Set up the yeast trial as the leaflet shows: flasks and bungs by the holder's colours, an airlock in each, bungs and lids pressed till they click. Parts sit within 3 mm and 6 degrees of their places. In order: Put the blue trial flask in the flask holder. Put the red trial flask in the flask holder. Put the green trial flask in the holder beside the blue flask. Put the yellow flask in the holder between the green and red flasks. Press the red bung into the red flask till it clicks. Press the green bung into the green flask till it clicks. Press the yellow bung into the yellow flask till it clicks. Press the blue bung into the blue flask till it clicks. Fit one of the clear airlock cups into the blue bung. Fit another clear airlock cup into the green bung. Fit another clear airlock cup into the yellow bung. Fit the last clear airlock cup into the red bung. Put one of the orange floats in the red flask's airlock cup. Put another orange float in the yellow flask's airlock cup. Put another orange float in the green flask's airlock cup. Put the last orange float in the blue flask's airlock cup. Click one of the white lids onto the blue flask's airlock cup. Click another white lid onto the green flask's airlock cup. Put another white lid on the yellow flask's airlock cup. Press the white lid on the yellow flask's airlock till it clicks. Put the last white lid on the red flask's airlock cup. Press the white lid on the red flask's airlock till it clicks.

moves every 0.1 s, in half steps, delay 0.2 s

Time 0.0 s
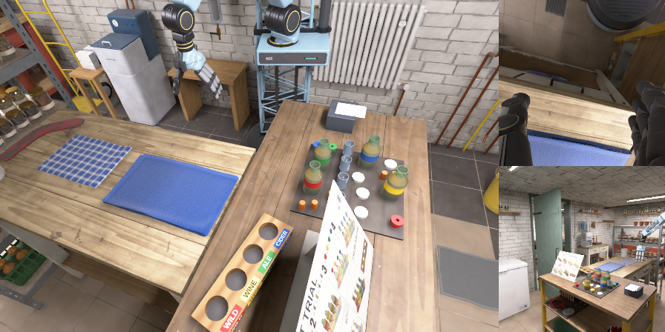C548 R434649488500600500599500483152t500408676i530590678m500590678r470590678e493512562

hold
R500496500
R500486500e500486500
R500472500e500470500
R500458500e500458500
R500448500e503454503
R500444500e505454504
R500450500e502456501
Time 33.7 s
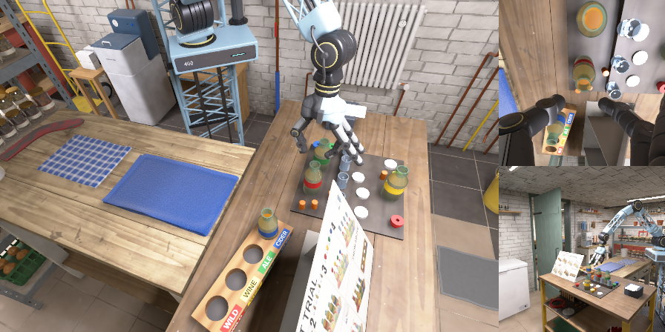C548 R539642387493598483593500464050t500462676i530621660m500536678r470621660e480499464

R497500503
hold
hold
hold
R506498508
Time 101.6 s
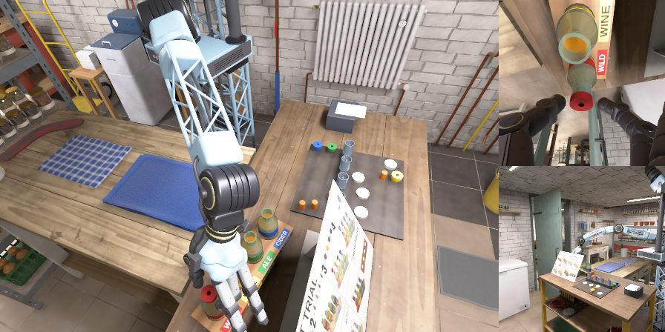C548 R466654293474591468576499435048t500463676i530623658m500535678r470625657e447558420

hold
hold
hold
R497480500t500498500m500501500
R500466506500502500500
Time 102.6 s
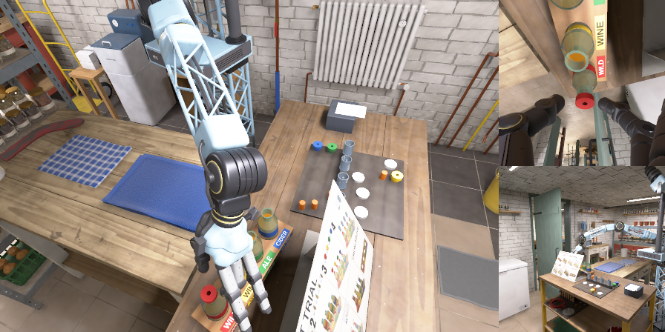C548 R472648304473593474566498425051t500462676i530623659m500536678r470625657e449548424

R555496598508536491500
R554498600508536491500
R554498600508536491500
R554498600506538490500
R557498599506538490500
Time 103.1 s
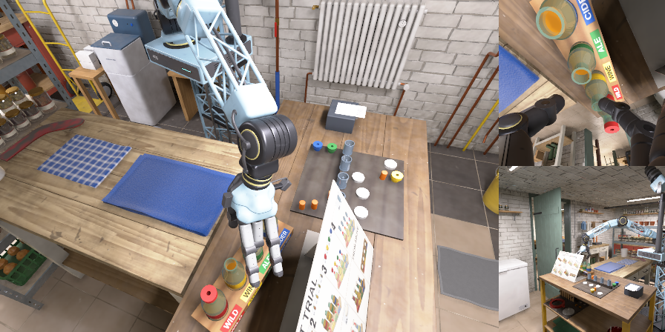C548 R486647329474596487539498408051t500462676i530623659m500536678r470625657e455534432

R555498598505536491500
R557500599504536490500
R557504599504536490500
R557504597504536490500e511464530
R559508593502536489500
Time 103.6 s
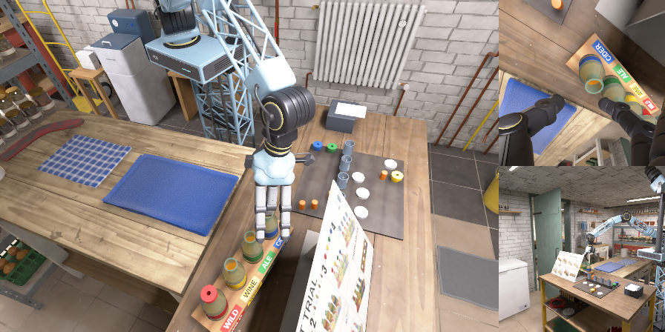C548 R501648355480598497507498400051t500462676i530623659m500536678r470625657e460522441

R562510593502536489500
R565512593501536490500
R566516592499536489500
R567520587499536489500
R567522584498536490500
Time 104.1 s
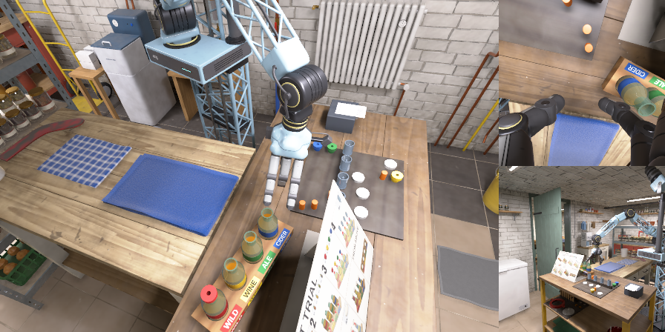C548 R517651379489599502474499403051t500462676i530623659m500536678r470625657e465514451

R568524583498534490500
R570528584495534490500
R570530581497530492500
R574530580495524493500
R575532578498514496500
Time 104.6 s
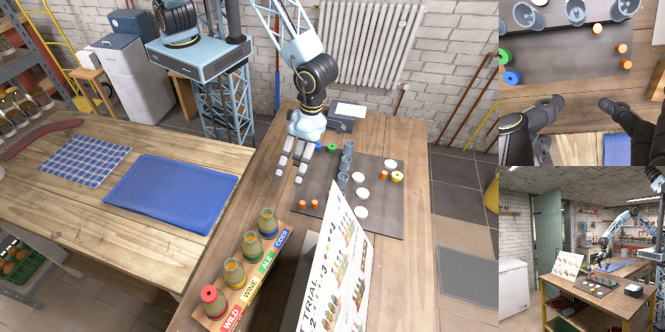C548 R535658401498600501446500416051t500462676i530623659m500536678r470625657e475511460

R574534580
R572536576
R573538574
R572536570
R564534566
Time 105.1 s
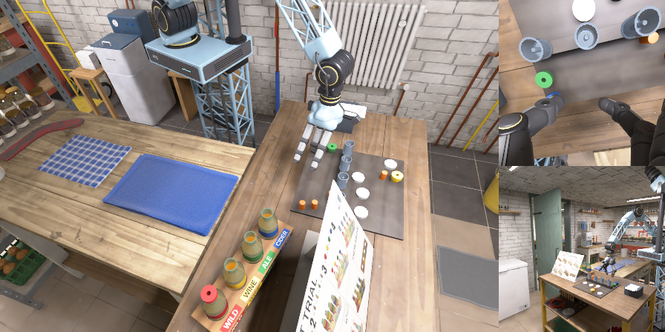C548 R555667421499600500441500419051t500462676i530623659m500536678r470625657e490515468

R546532548
R528524529
R511514512
hold
hold
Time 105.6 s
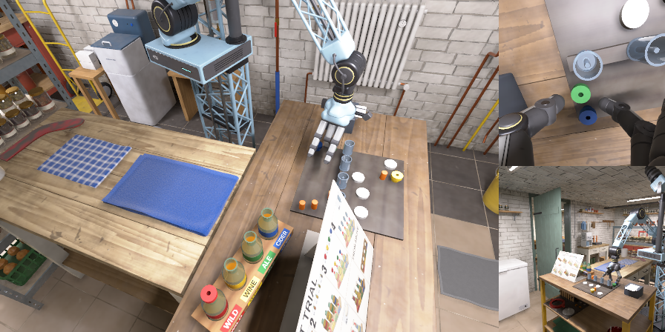C548 R565674432499600500441500419051t500462676i530623659m500536678r470625657e499520473

hold
hold
R497508500
R496518502
R496528502e504514490
R499528502e505516488
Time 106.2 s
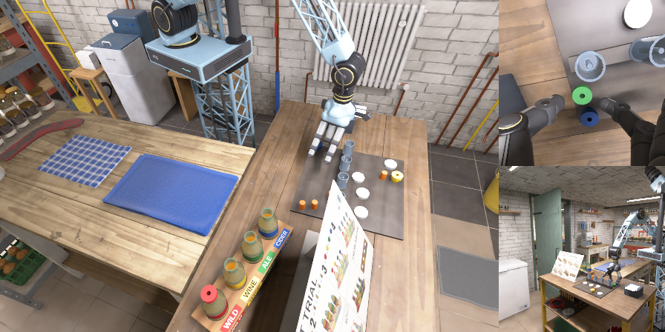C548 R565676432500600500441500419051t500462676i530623659m500536678r470625657e499521472

R499526502
R499520502
R499512502
hold
hold
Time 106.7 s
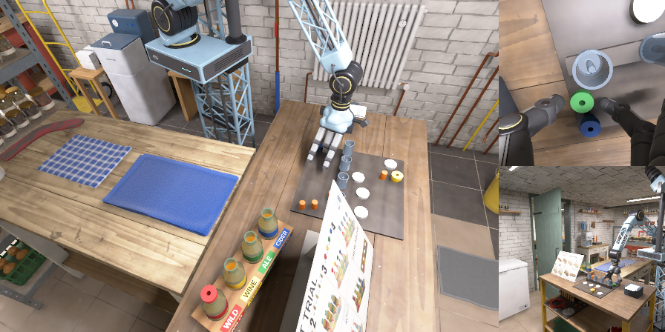C548 R565682432500600500441500419051t500462676i530623659m500536678r470625657e501524470

Rt500502500i500502498m500498500
Rt500505500m500495500
Rt500508500m500492500
Rt500511500m500489500
Rt500512500m500489500
Rt500503499m500495499
Rt500511497i500499500m500483494r500497503
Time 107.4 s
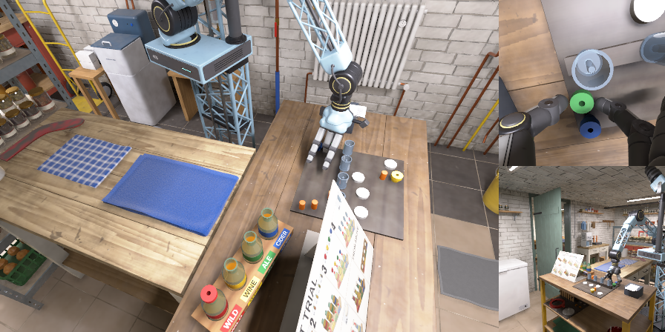C548 R565682432500600500441500419034t500470676i530622660m500527678r470625657e501524470

Rt500520492i500496503m500468486r500493506
Rt500526489i500493505m500462481r500491508
Ri500494504m500463482r500492507
Rt500526490i500496503m500462482r500492506
Ri500499501r500492505
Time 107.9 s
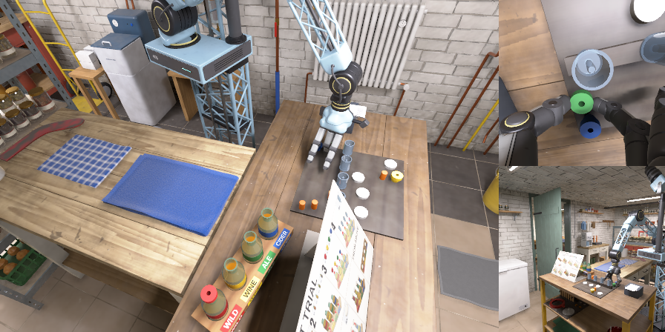C548 R565682432500600500441500419027t500473675i530612667m500523677r470618663e501524470

Rt500525490r500494504
R498496499i500501499r500493504
R494484495r500492505
R486468485500496500500
R469456463500488500500i500497502r500494503
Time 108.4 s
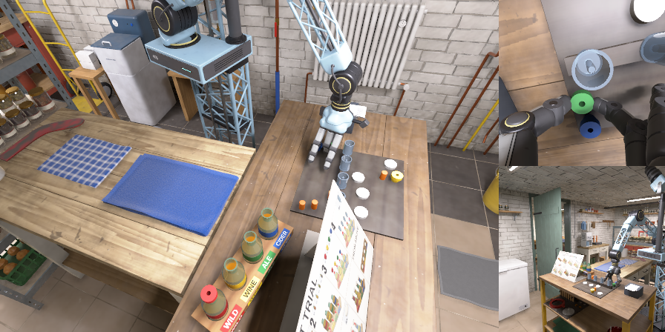C548 R565682432500600500441500419026t500474675i530608670m500524677r470607670e500524470

R450450441500480500500i500495503
R436450424500478500500
R432448420500476500500i500498501r500497501
R430450421500476500500i500498501r500496502
R429452420500476500500
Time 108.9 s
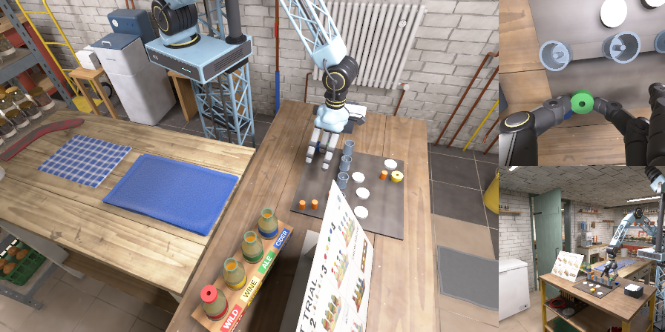C548 R554670418500600500453500412026t500474675i530604673m500524677r470599674e487516464

R429454420502476501500
R430454419502476501500i500498501r500498500
R430456419501476498500
R427458419500476500500
R426462418500476500500e432500465
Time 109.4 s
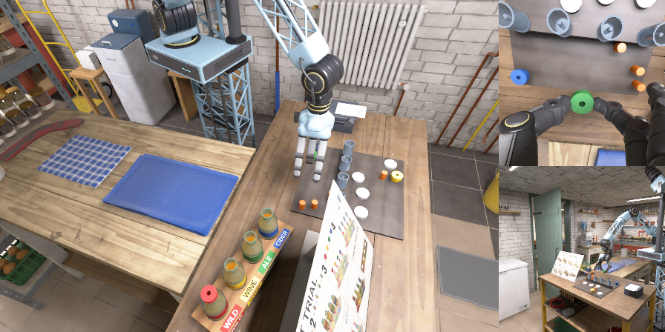C548 R536658397500600500474500403026t500474675i530602674m500524677r470594676e470512455

R428464414500476500500i500498501
R427470413500476500500
R428472412500476500500
R432476410500476500500
R432478407500476500500
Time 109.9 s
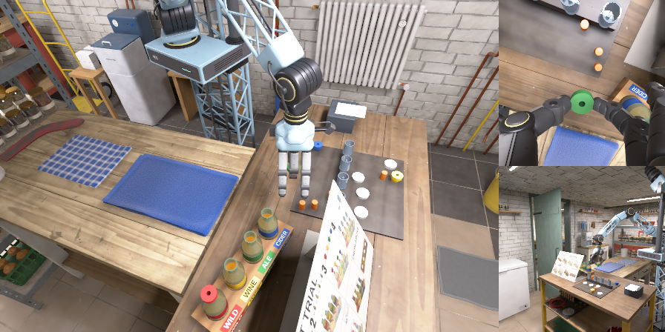C548 R517649375500600500496500400026t500474675i530600675m500524677r470594676e454513446

R434482406500476500500
R438486404500476500500
R440490401500476500500
R443492401500478500500
R446494403498478499500
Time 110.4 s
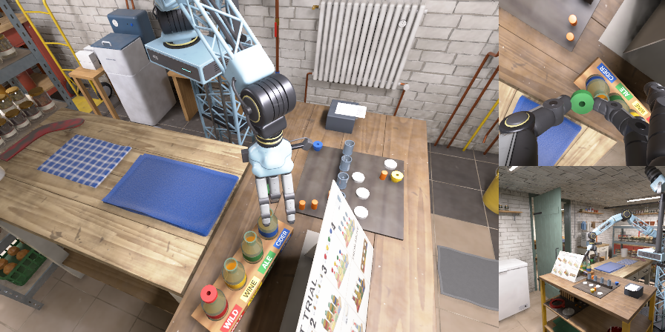C548 R500644351500600500518500402026t500474675i530600675m500524677r470594676e443523435

R451496410497480500500
R464504435499488502500
R479510460
R493508483
R497500495
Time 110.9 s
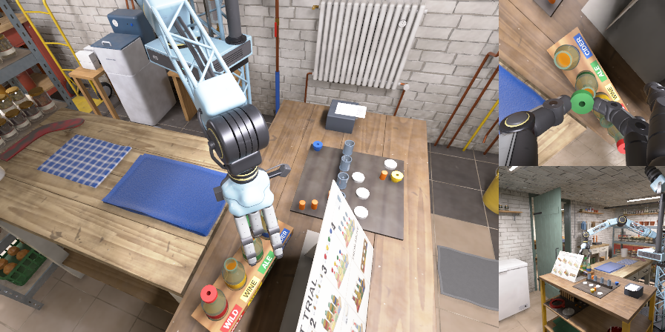C548 R489644329500600501533501406026t500474675i530600675m500524677r470594676e440538426

hold
R499498502498500499500
hold
hold
R500512503497500500500
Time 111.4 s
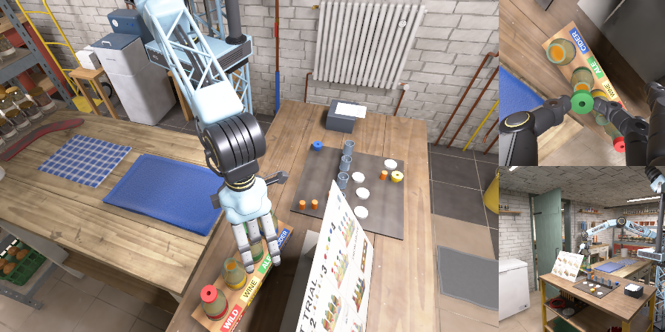C548 R488644327500600500533500406026t500474675i530600675m500524677r470594676e440538426

R500526500496500499500
R500528500
R497522500
R499520502
R499520502
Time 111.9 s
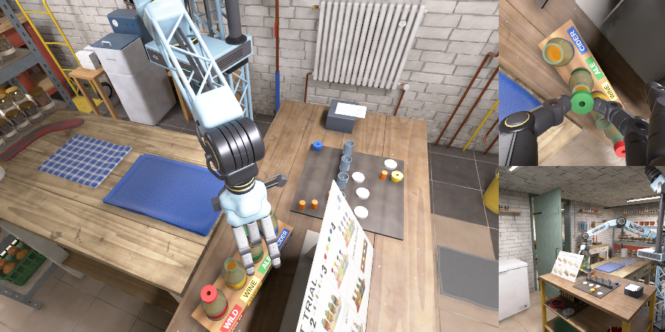C548 R488649327501600498533498406026t500474675i530600675m500524677r470594676e440539426

R500518500
R500518500
R500518500
R499520502
R499522502
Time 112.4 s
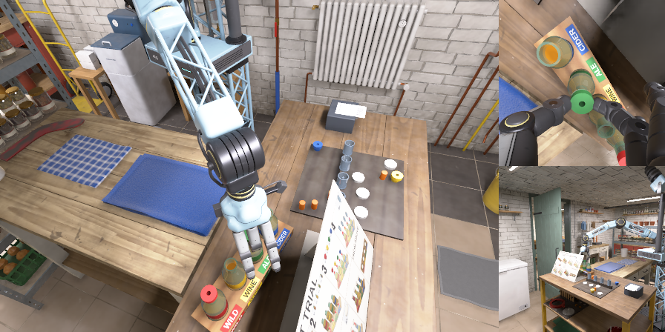C548 R488654327501600498533498406026t500474675i530600675m500524677r470594676e440541425

R499528502
hold
hold
R500524500
hold
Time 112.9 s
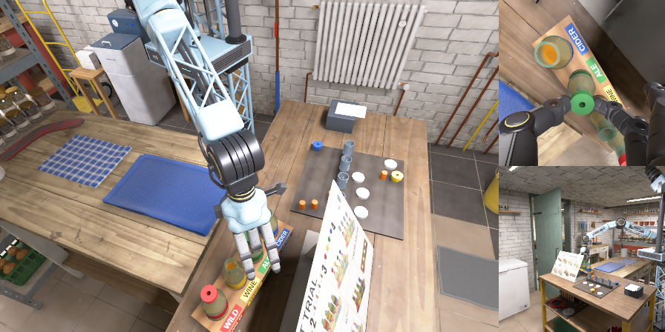C548 R488655327501600497533497406026t500474675i530600675m500524677r470594676e440542424

R500522500
R500514500
R500504500
R499496502500500500500
R499490502497500500500
R499490502
hold
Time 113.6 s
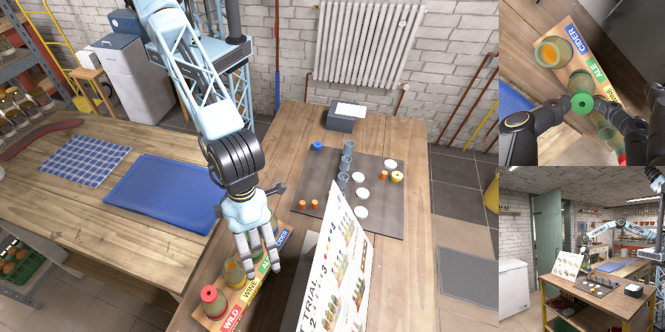C548 R488654327501600497533497406026t500474675i530600675m500524677r470594676e440540425

hold
hold
R502498501
R502500501t500519493i500499500m500470487
Rt500507498m500489497
Rt500499500i500501500m500500501
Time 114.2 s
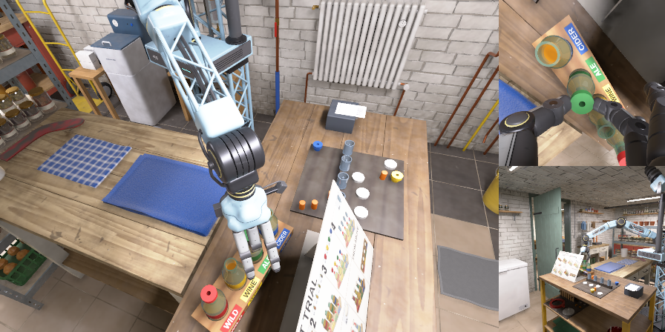C548 R488654327501600497533497406026t500474675i530599675m500524677r470594676e440540425

R499498502i500501500m500501500
hold
Rt500500499m500500499
Rt500497499i500501499m500502499r500502499
Rt500492500i500509494m500508499r500511495
Rt500490501i500517489m500509500r500520489
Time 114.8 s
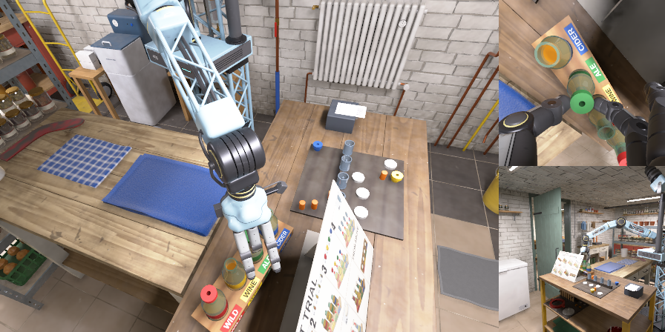C548 R488654327501600497533497406032t500471675i530600675m500526678r470594676e440540425

Rt500492501i500519487m500507501
Rt500497501i500515489m500503501r500516490
Ri500510492r500512491
Rt500501500i500506495r500509493
Rr500505496
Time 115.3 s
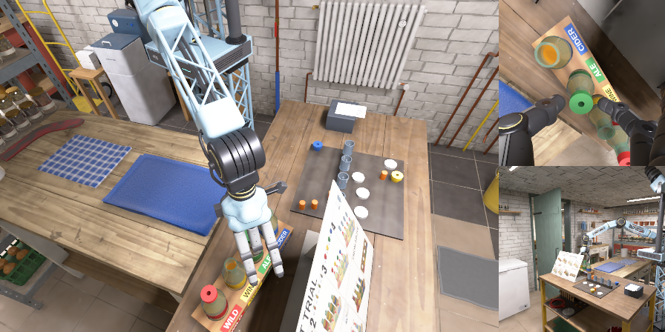C548 R488654327501600497533497406049t500462676i530620661m500535678r470617663e440540425

hold
Ri500501499
hold
R499496502t500499500m500501500r500501499
R499480502
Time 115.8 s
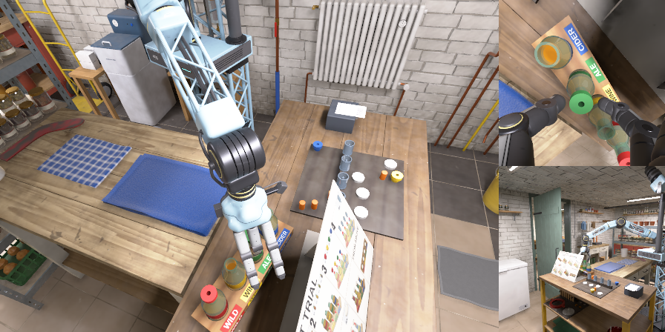C548 R488654327501600497533497406049t500463676i530624657m500535678r470624657e440540425

R499460502
R505432504
R513414509500498500500e496464517
R527400518500490500500
R537400527502482501500
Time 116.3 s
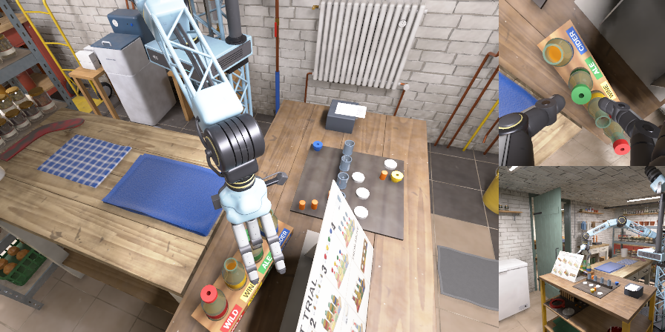C548 R489642328501600496534496406050t500462676i530624657m500536678r470625657e439534428

R553406540500472503500
R560418549500466503500
R568432559500462503500
R573446566500460503500
R583466572500460503500
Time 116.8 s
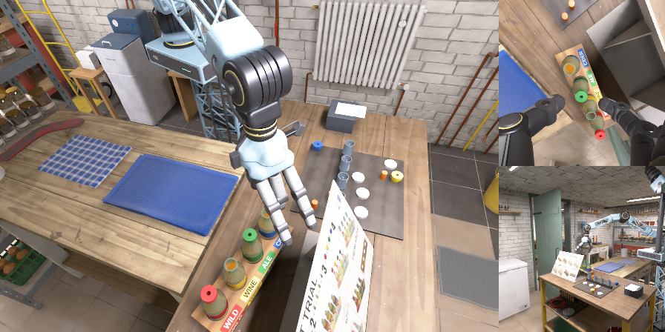C548 R503619338500600496556497417050t500462676i530624657m500536678r470625657e442521436

R586482574500462503500
R586498574500462503500
R586510572497460503500
R587522570499460502500
R587530567499462502500
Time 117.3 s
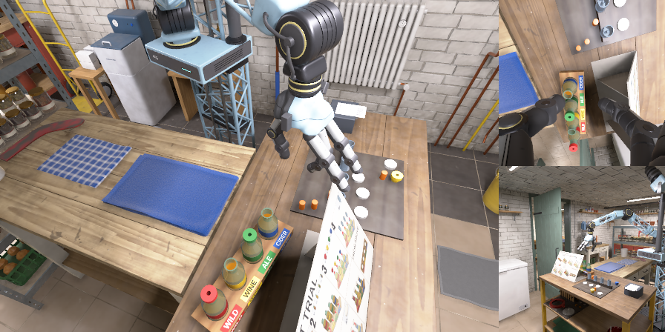C548 R525616357499600494582498442050t500462676i530624657m500536678r470625657e450515444

R585540563499462502500
R588546560499462502500
R588550555497460500500e541526496
R586552550497460500500e542532494
R586556548497462500500e545536494
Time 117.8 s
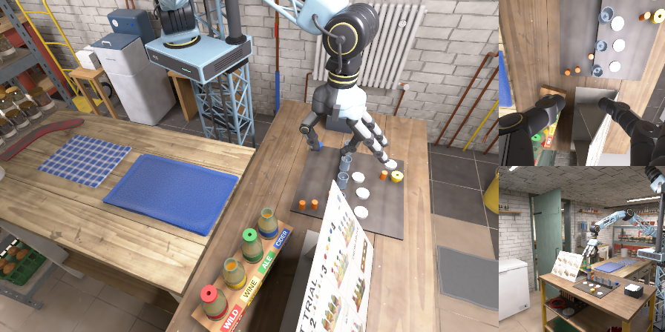C548 R548626373499600492597499475050t500462676i530624657m500536678r470625657e461518445

R587560546497462500500
R587562540496462499500
R586564538496460499500
R586564535496460499500
R587566530496460499500
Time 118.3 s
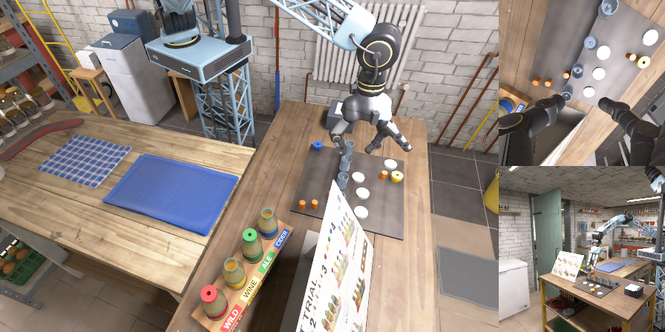C548 R570642384502599490600499510050t500462676i530624657m500536678r470625657e475530444

R587568525496462499500
R587568522497462497500
R589568519497460497500
R590568515497460497500
R586566511495462496500
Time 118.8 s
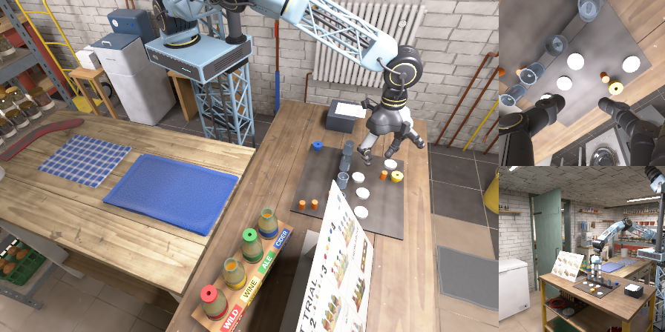C548 R593659391505599489590500544050t500462676i530624657m500536678r470625657e491550444

R577562506495466496500
R557548502497476497500
R533534502497486497500
R513512500497494497500
hold
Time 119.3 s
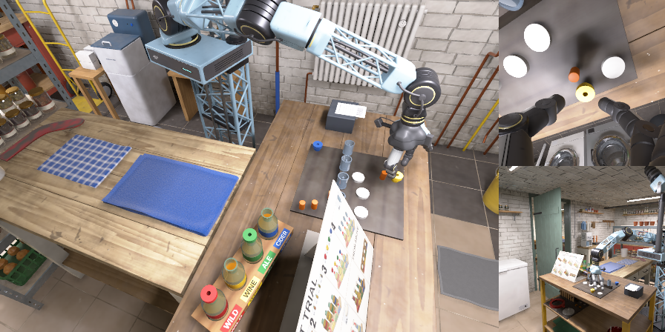C548 R611674393509599490576500565050t500462676i530624657m500536678r470625657e504570448

R493492505
hold
hold
hold
R495496503
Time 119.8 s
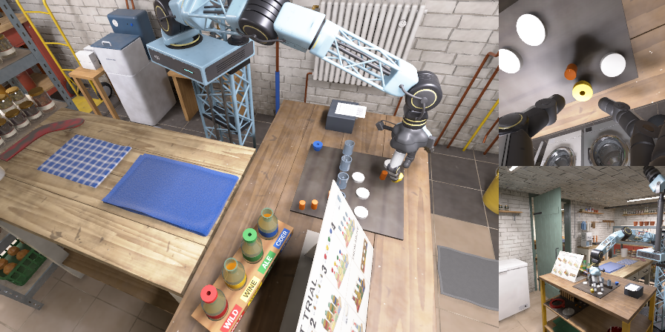C548 R611675392510599489575500566050t500462676i530624657m500536678r470625657e502567447

R495498503
R497500503
hold
hold
hold
